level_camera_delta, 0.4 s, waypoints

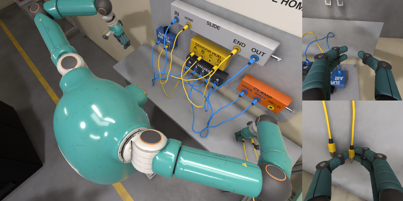R 368 894 248, -3 100 4, -100 -3 -6, 10, tips 0 -17 145, 12 12 146, -12 9 147. L -238 617 733, 10 99 9, -68 0 73, 25, tips 0 22 145, 12 -20 146, -12 -21 146. Base. Camera 1675, -11 86 49, 99 13 0

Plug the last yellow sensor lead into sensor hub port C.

R500474500500500500490t500519492i500488495m500485493 L500500500500500500501t500500500i500500500m500500500 B500500500
